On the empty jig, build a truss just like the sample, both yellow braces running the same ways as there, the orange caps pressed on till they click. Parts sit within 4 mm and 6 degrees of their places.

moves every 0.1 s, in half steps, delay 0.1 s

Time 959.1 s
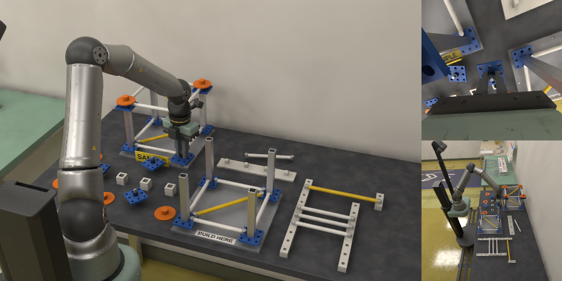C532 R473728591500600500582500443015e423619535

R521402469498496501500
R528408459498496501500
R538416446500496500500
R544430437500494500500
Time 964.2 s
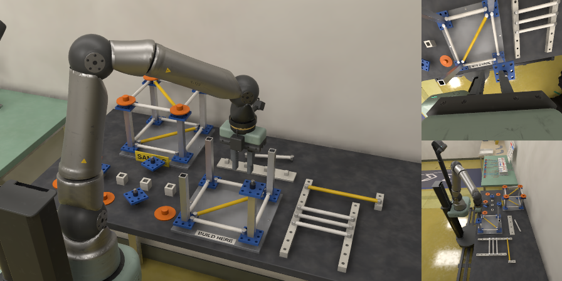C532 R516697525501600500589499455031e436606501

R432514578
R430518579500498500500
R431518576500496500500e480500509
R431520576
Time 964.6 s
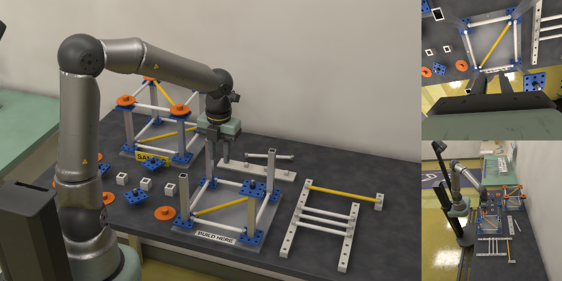C532 R501701542501600500590499457031e431605499

R431522576501498502500
R433520575501496502500
R432522578
R432524578500496500500
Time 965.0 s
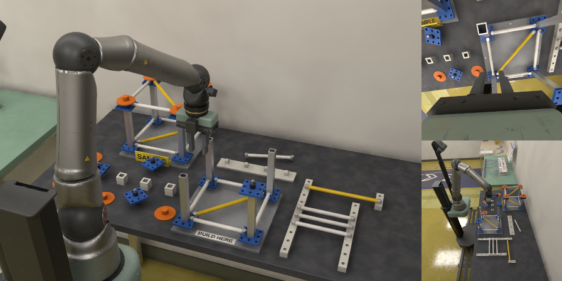C532 R486705559500600500592500460031e427605504

R431524576
R433524575501496502500
R433526575501496502500
R433530575e472520550
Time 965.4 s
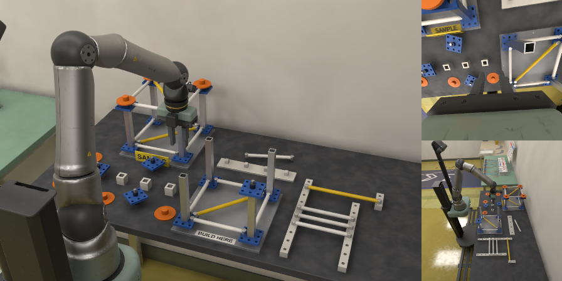C532 R470711577500600500593500462031e423608513

R433532575502496499500e469524553
R435534575
R437540571501498502500
R442548567501498502500
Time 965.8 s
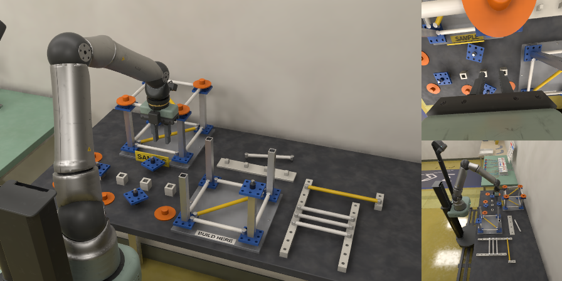C532 R456718593500600500593500464031e417613524

R452556554
R464558538
R482548519
R496532506
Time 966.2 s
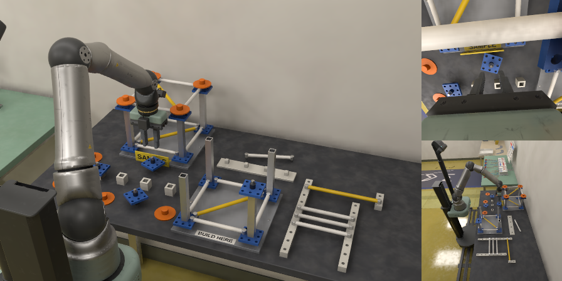C532 R446731604499600499594500465031e413621536

R502514499
hold
R500500500500498500500
hold
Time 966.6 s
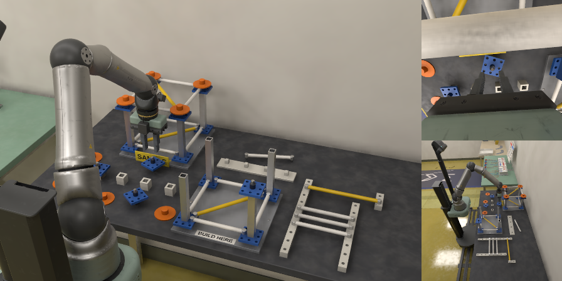C532 R446733604499600500594501465031e413622538

R500502500
R502510499
R502518499
R502528499
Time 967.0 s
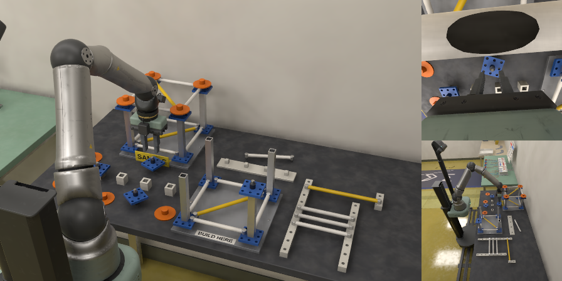C532 R446735604499600500594500466031e413623539

R501534497
R502534499
R500530500
R500522500e492512512
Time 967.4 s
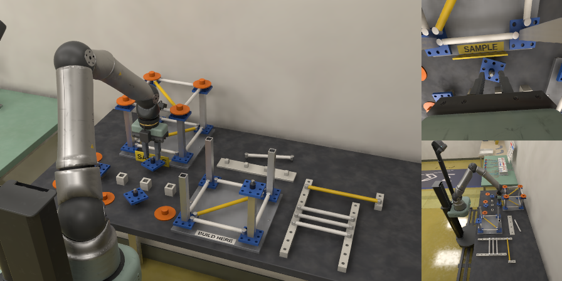C532 R446742604499600500594500466031e414625542

R500516500e492508508
R500510500
R500504500
R500502500
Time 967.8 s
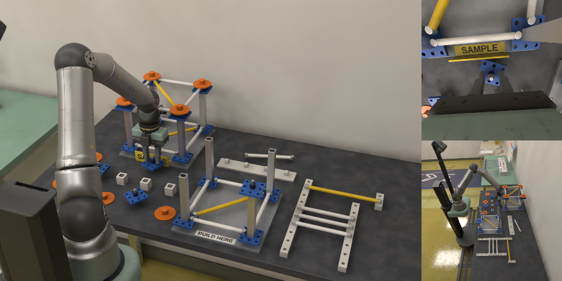C532 R447745604499600500594500466031e413627544

R500500500502500499469
R500500500
hold
hold
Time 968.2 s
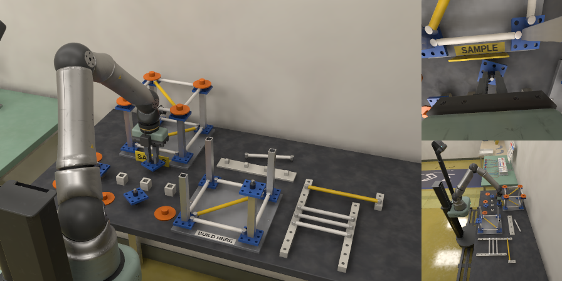C532 R446745604500600501594500466015e413627544

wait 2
R500488500
R500472500
R502448499
R505426498500498500500
